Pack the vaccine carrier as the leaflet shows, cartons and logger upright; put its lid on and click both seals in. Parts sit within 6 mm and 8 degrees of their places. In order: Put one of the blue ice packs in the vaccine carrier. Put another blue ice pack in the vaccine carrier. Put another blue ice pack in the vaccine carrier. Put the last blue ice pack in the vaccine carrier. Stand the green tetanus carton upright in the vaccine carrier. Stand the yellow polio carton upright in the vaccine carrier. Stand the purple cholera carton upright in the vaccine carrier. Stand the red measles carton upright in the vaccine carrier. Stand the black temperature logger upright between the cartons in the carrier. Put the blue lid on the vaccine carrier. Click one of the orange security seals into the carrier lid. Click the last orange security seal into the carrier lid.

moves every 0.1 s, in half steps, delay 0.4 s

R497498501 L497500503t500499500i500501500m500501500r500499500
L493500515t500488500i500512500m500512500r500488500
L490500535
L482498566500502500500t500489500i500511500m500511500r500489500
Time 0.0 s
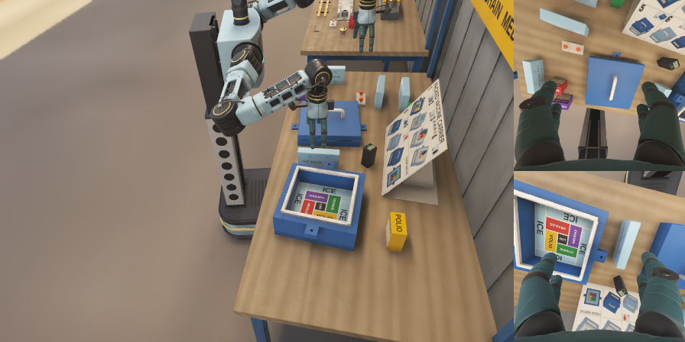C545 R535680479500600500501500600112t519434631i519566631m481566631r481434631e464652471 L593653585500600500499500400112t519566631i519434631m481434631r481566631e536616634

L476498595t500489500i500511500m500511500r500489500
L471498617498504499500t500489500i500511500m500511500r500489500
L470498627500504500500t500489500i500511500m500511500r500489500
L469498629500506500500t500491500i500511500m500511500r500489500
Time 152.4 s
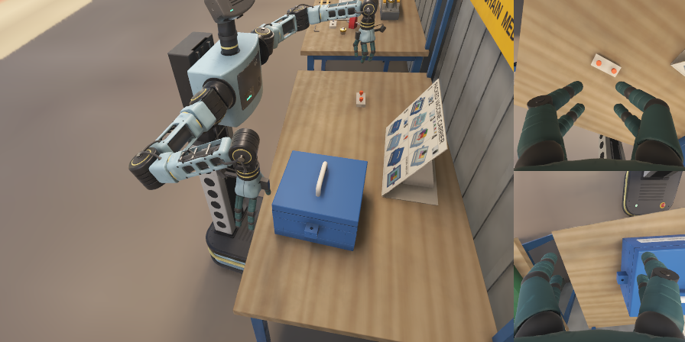C545 R482680401500600500536500593112t519434631i519566631m481566631r481434631e413653417 L606688623500600500525500403044t519530631i519470631m481470631r481530631e532645641

L496544505
L494576504
L494598504
L495612503
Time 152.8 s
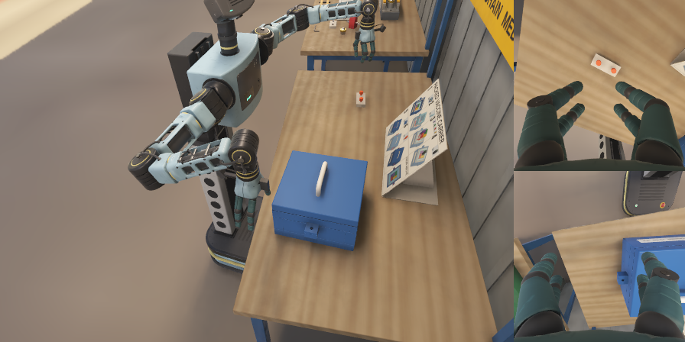C545 R482680401500600500536500593112t519434631i519566631m481566631r481434631e413653417 L606688623500600500525500403044t519530631i519470631m481470631r481530631e532645641

L497614501500500500500
L497600501
L497578501
L497548501
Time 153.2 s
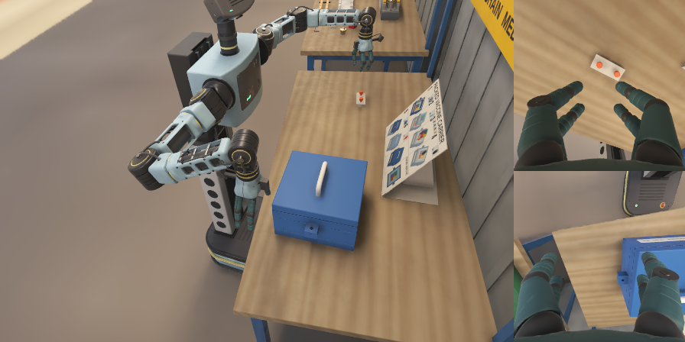C545 R482680401500600500536500593112t519434631i519566631m481566631r481434631e413653417 L605704623500600500525500403044t519530631i519470631m481470631r481530631e531648642

hold
hold
hold
hold
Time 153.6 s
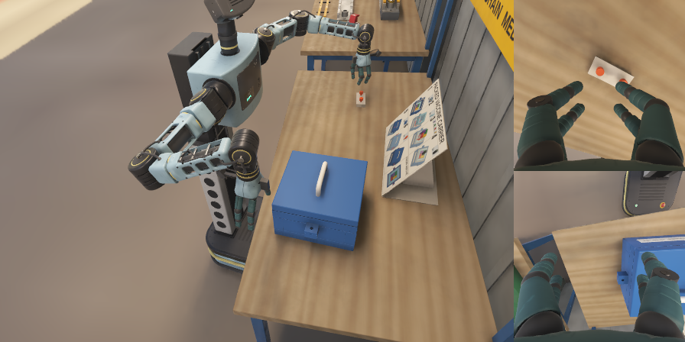C545 R482680401500600500536500593112t519434631i519566631m481566631r481434631e413653417 L605719624500600500525500403044t519530631i519470631m481470631r481530631e532651641

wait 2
L498524499t500495500i500505500m500505500r500495500
L500550500
L500568500t500495500i500505500m500505500r500495500
L500570500t500495500i500505500m500505500r500495500
L498556499t500495500i500505500m500505500r500495500
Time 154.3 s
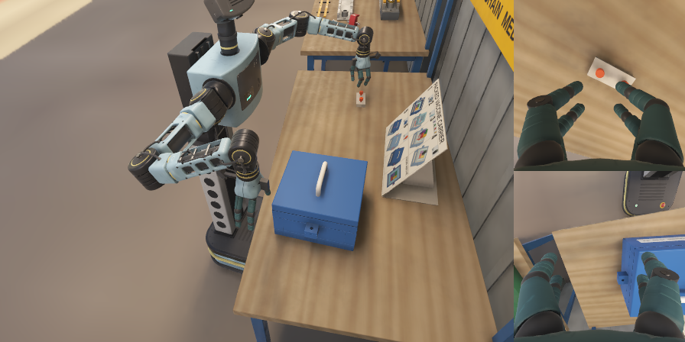C545 R482680401500600500536500593112t519434631i519566631m481566631r481434631e413653417 L605720624500600500525500403044t519530631i519470631m481470631r481530631e532651640

L497538501t500495500i500505500m500505500r500495500
L497520501t500495500i500505500m500505500r500495500
Lt500495500i500505500m500505500r500495500
Lt500495500i500505500m500505500r500495500
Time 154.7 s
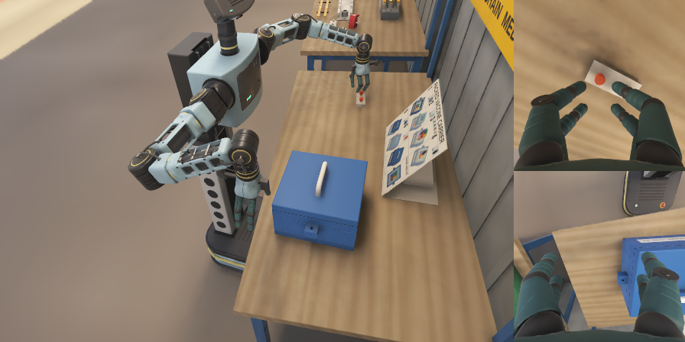C545 R482680401500600500536500593112t519434631i519566631m481566631r481434631e413653417 L605730623500600500525500403033t519524631i519475631m481475631r481525631e534654639

L498498499t500495500i500505500m500505500r500495500
Lt500495500i500505500m500505500r500495500
Lt500499500i500501500m500505500r500495500
Lt500500499m500505500r500495500
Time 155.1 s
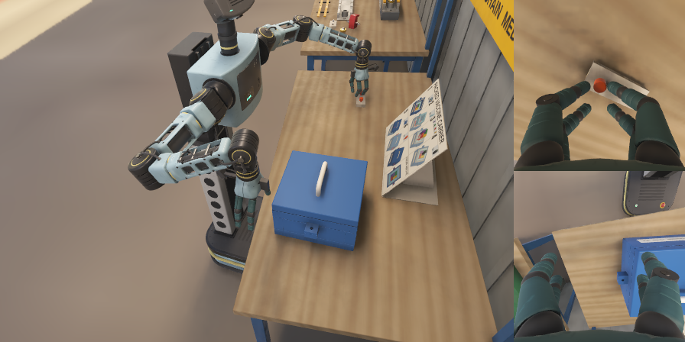C545 R482680401500600500536500593112t519434631i519566631m481566631r481434631e413653417 L605735624500600500525500403021t519518631i519481631m481481631r481519631e534655638

Lm500505500r500495500
Li500501499m500505500r500495500
Lm500505500r500495500
Lm500505500r500495500
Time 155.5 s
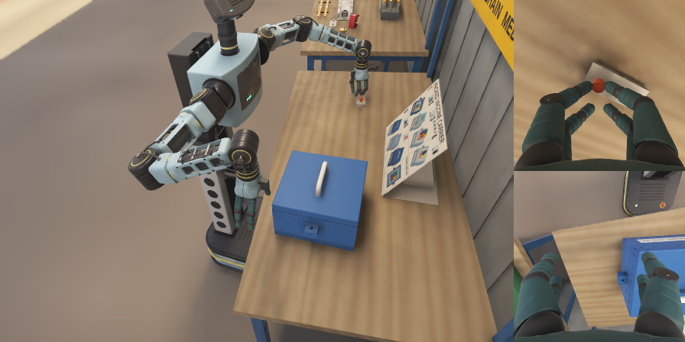C545 R482680401500600500536500593112t519434631i519566631m481566631r481434631e413653417 L605735623500600500525500403015t519514632i519483632m481486631r481513631e534655638

Lt500494498i500512496m500509496r500491496
Lt500481491i500531484m500527482r500473482
Lt500470482i500544468m500539465r500461465
Lt500468478i500545463m500541460r500459460
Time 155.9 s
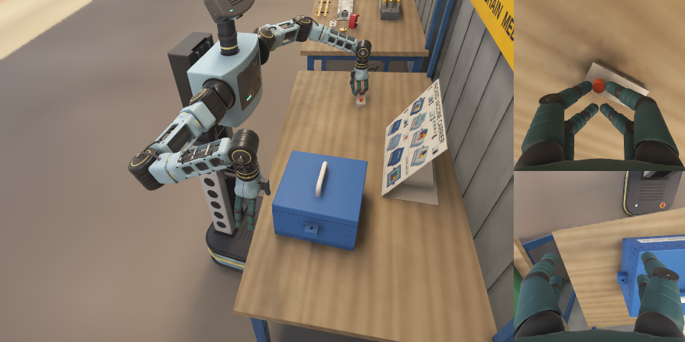C545 R482680401500600500536500593112t519434631i519566631m481566631r481434631e413653417 L605735623500600500525500403016t519515631i519483632m481492631r481508631e534655638

Lt500468479i500545463
Lt500469480m500540461
hold
L498496499
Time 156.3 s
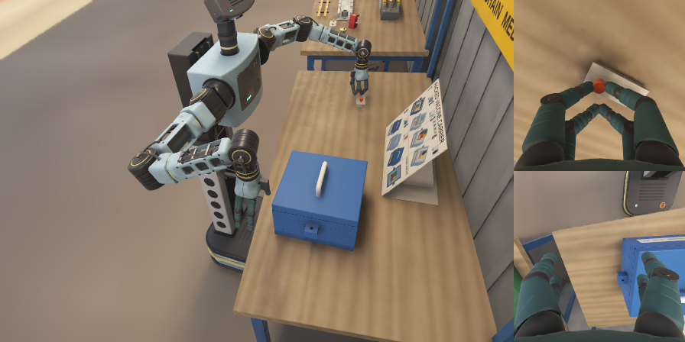C545 R482680401500600500536500593112t519434631i519566631m481566631r481434631e413653417 L605735623500600500525500403011t519513630i519486631m481495630r481505630e534655638

L498478499
L498454499500502500500
L496424494500508500500
L494400487500514500500
L486390468500524500500
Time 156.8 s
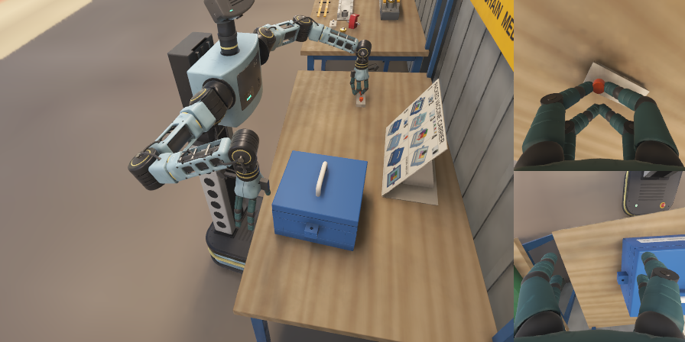C545 R482680401500600500536500593112t519434631i519566631m481566631r481434631e413653417 L605735623500600500525500403010t519512629i519486631m481496630r481504630e534655638

L476394445500534500500
L464412418499540502500
L458434399499544502500
L452456387499548502500
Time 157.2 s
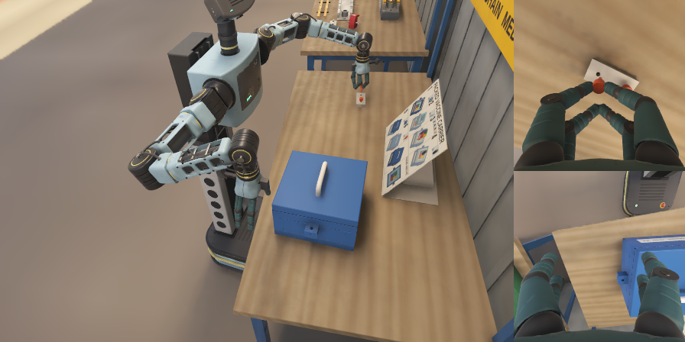C545 R482680401500600500536500593112t519434631i519566631m481566631r481434631e413653417 L605724622500600500522500402010t519512629i519486631m481496630r481504630e532652640

L449474381499552502500
L449486377499554502500e525500483
L449494375499556502500
L449498375499558502500
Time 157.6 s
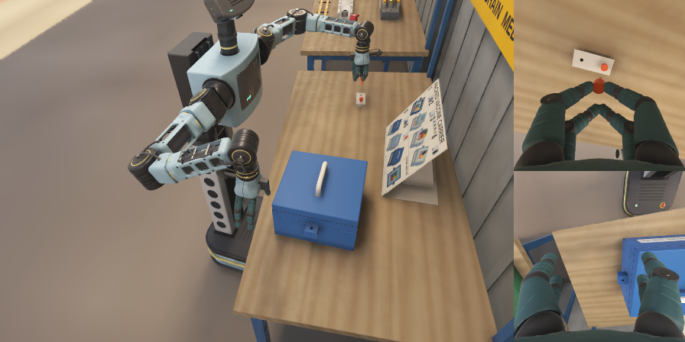C545 R482680401500600500536500593112t519434631i519566631m481566631r481434631e413653417 L600708610501600500500500400010t519512629i519486631m481496630r481504630e530649642

L447500376497560501500
L447500376497560501500
L447500376497560501500
L449500377499562502500
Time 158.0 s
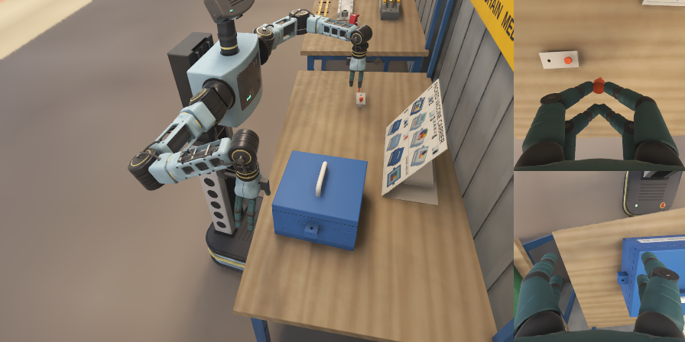C545 R482680401500600500536500593112t519434631i519566631m481566631r481434631e413653417 L592705589500600501469501405010t519512629i519486631m481496630r481504630e534649639

L449500377500562500500
L449500377498562499500
L448498379498560499500
L448498379497558501500e547510406
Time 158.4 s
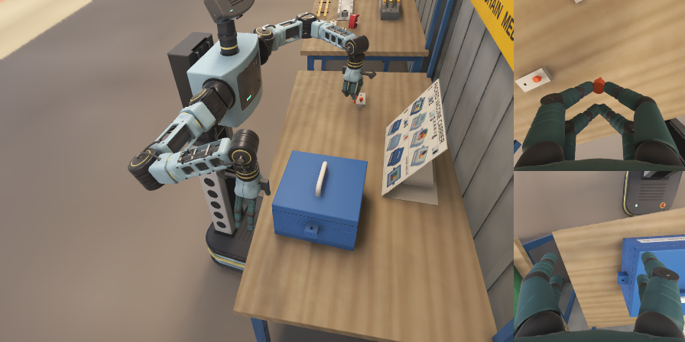C545 R482680401500600500536500593112t519434631i519566631m481566631r481434631e413653417 L583705568500600500438500422010t519512629i519486631m481496630r481504630e541651632

L448498379497558501500t500470481i500546462e542506400
L448500379497558501500e537504392
L450500380498556499500
L450498380498554499500
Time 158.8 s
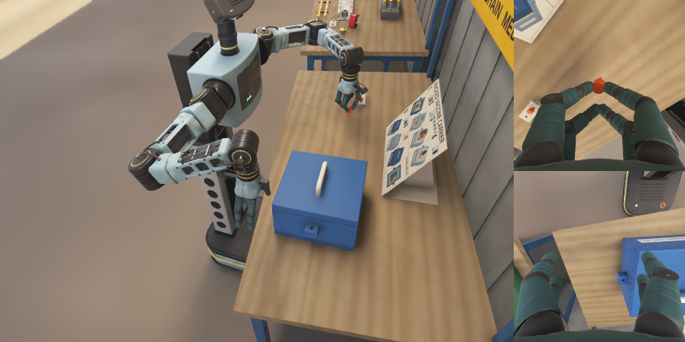C545 R482680400500600500536500593112t519434631i519566631m481566631r481434631e413653417 L574705546500600501413501450010t519512629i519486631m481496630r481504630e550654619

L448498379498550499500
L448498379498548499500
L449498381498544499500
L452498387497540501500
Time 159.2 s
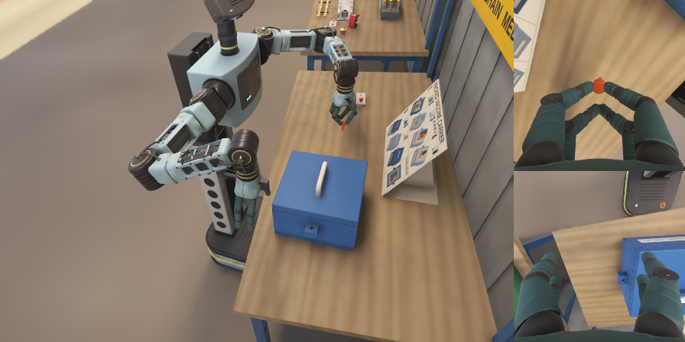C545 R482680400500600500536500593112t519434631i519566631m481566631r481434631e413653417 L565705525500600501402500483010t519512629i519486631m481496630r481504630e557655600

L456498394497536501500
L463500416498526499500
L474500440498518499500
L486500468
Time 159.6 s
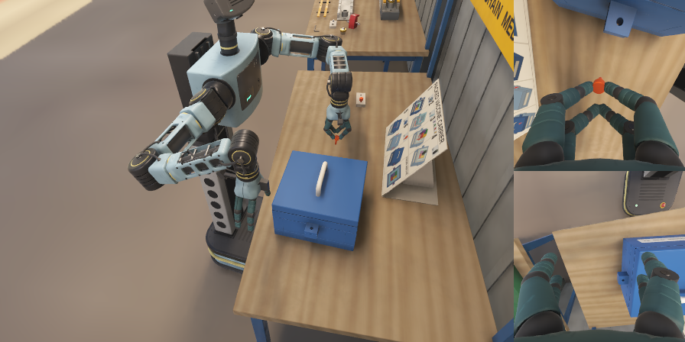C545 R482680400500600500536500593112t519434631i519566631m481566631r481434631e413653417 L556705501500600501401500515010t519512629i519486631m481496630r481504630e558655574

L494498487
hold
L499498502498500499500
hold
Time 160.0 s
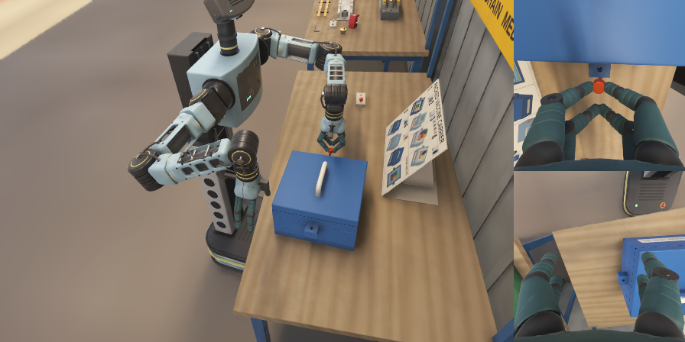C545 R482680400500600500536500593112t519434631i519566631m481566631r481434631e413653417 L550705487500600501405500530010t519512629i519486631m481496630r481504630e555654563

hold
hold
hold
hold
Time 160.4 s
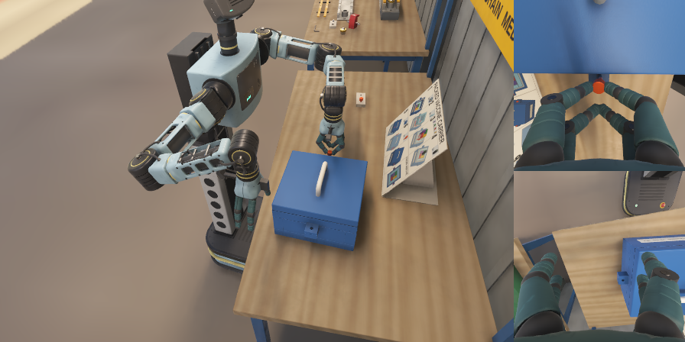C545 R482680400500600500536500593112t519434631i519566631m481566631r481434631e413653417 L549705485500600500405500531010t519512629i519486631m481496630r481504630e554654562

hold
hold
L500500506
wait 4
L499502504499500496500
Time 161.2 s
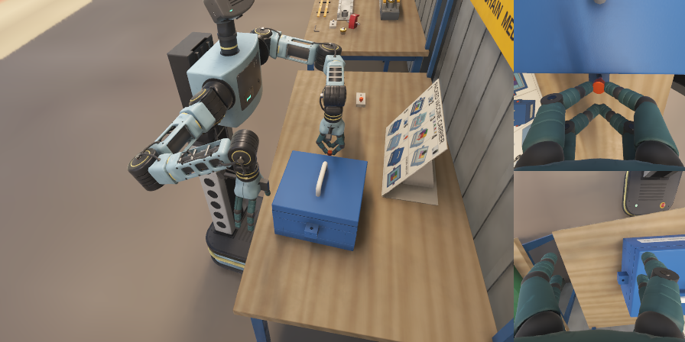C545 R482680400500600500536500593112t519434631i519566631m481566631r481434631e413653417 L549705485500600500405500531010t519512629i519486631m481496630r481504630e554654562

L497506503498500493500
L496510505498500489500
L496512505498498489500
L498514506
L499514504
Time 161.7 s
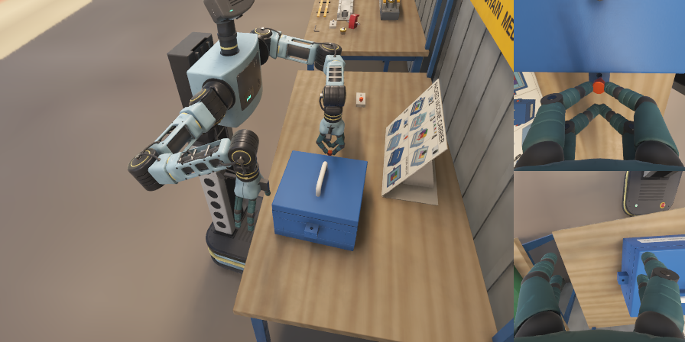C545 R482680400500600500536500593112t519434631i519566631m481566631r481434631e413653417 L549705486502600500405502531010t519512629i519486631m481496630r481504630e555654562

L499512504t500470482i500546461
L499512502498500499500
L499512502
L499512504
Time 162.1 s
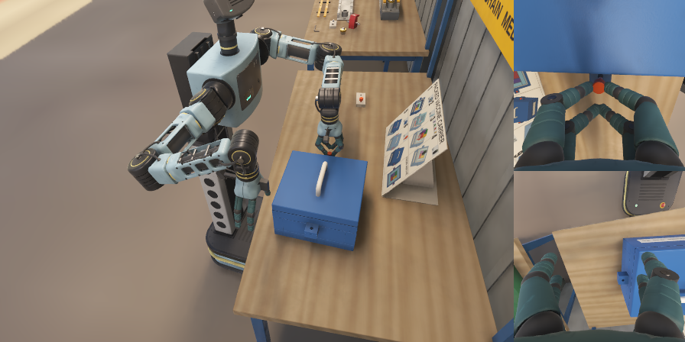C545 R482680400500600500536500593112t519434631i519566631m481566631r481434631e413653417 L549708486507600499405507530010t519512629i519486631m481496630r481504630e555655563

L499514504
L499518504
L499520504
L499522504
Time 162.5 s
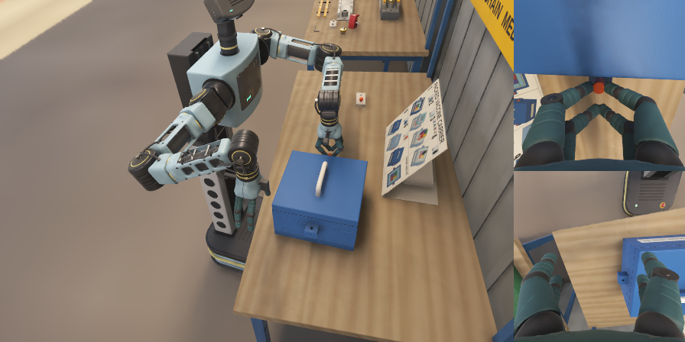C545 R482680400500600500536500593112t519434631i519566631m481566631r481434631e413653417 L549710486507600498405507530010t519512629i519486631m481496630r481504630e555656563

L499522504
L499524504
L499524504
L499522504
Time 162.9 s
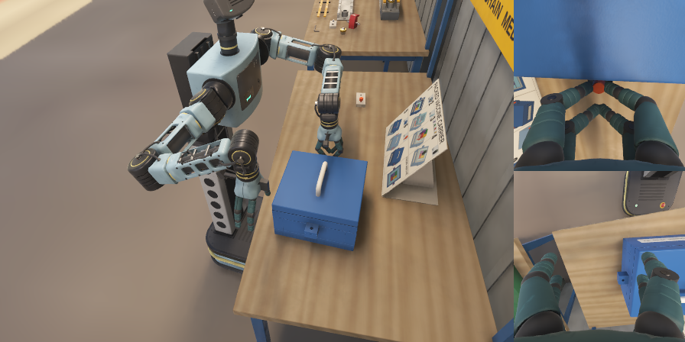C545 R482680400500600500536500593112t519434631i519566631m481566631r481434631e413653417 L549713486507600498405507530010t519512629i519486631m481496630r481504630e555657563

hold
L498514506
hold
hold
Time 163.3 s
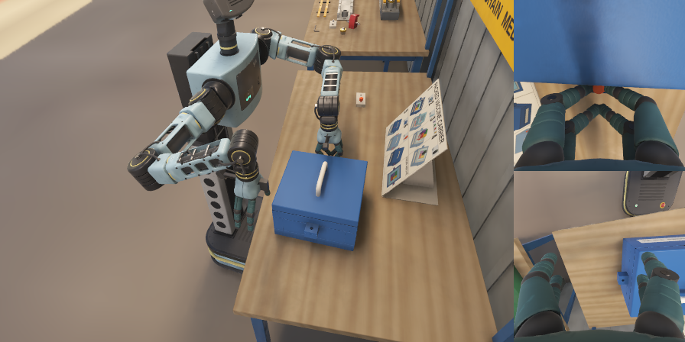C545 R482680400500600500536500593112t519434631i519566631m481566631r481434631e413653417 L549715486507600497405508530010t519512629i519486631m481496630r481504630e554658564

Lt500470480i500545462
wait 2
L498508506
L500504506
L500498506
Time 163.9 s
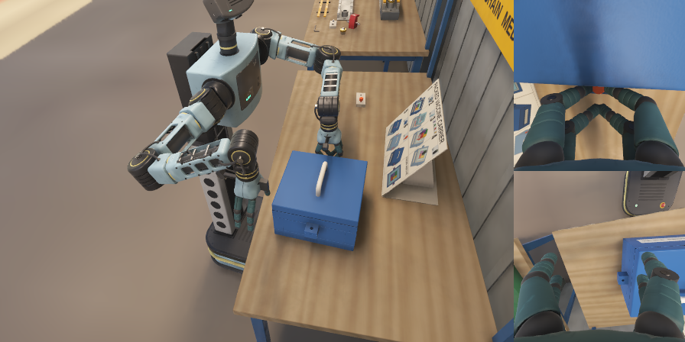C545 R482680400500600500536500593112t519434631i519566631m481566631r481434631e413653417 L549715486507600497405508530010t519512629i519486631m481496630r481504630e554659564

L498492506
hold
hold
hold
L499494504
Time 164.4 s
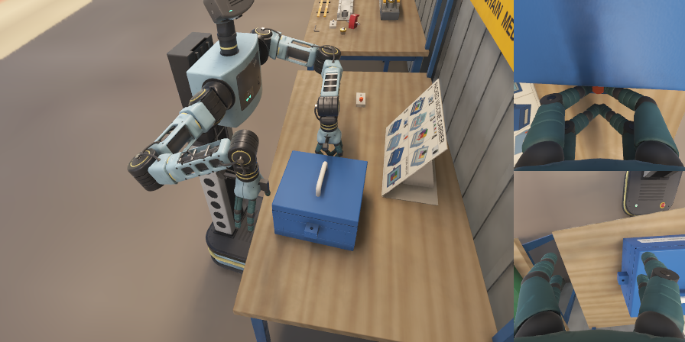C545 R482680400500600500536500593112t519434631i519566631m481566631r481434631e413653417 L549715486507600497405508530010t519512629i519485631m481496630r481504630e554659564

hold
hold
L499492504t500477487i500538474m500533473r500466473
Lt500492497i500515494m500513493r500487493
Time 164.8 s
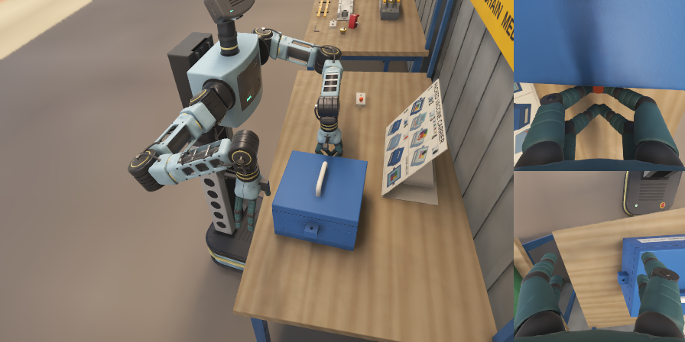C545 R482680400500600500536500593112t519434631i519566631m481566631r481434631e413653417 L549715486507600498405507530010t519512629i519485631m481496630r481504630e554658563

L499490504t500501500i500499500m500499500r500501500
Lt500503500i500497500m500497500r500503500
L499492504t500504500i500495500m500495500r500505500
L500492506499500502500t500518500i500484499m500479500r500522500
L502482511502500507500t500516501m500479501
L509470522504500514500t500510501i500491500
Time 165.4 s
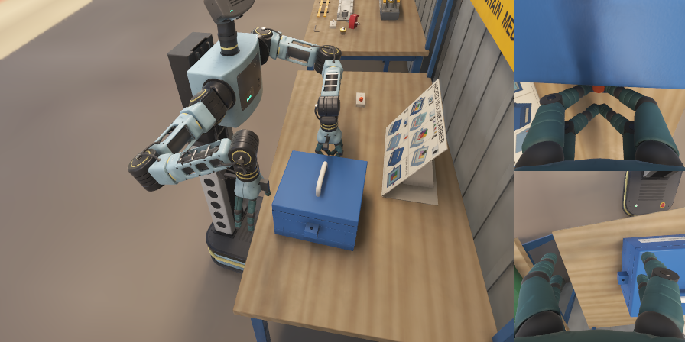C545 R482680400500600500536500593112t519434631i519566631m481566631r481434631e413653417 L549715486507600499405507530014t519514630i519483631m481494630r481506630e554658563

L524464555502494513500i500498500m500491500r500509500
L536466588501488509500
L547476615501474503500
L549484629502464501500
